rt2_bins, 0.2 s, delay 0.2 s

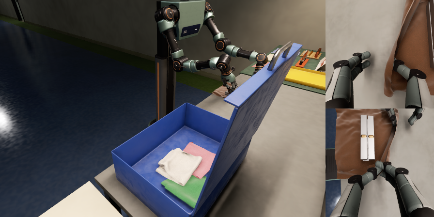R 556 -112 894, 14 48 -87, 99 -4 14, 0, tips 0 -4 145, 12 -2 145, -12 3 147. L 662 58 845, 20 -52 -83, -97 4 -25, 42, tips 0 30 146, 12 -29 147, -12 -30 147. Base. Camera 983 -1253 1458, -57 63 -54, 74 67 0

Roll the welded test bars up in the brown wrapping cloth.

0 128 128 128 128 128 128 255 128 128 128 128 128 128 128 128 128 128 128 128 129 127 128 169 128 128 128 128 128 128 128 128 128 128 128 128
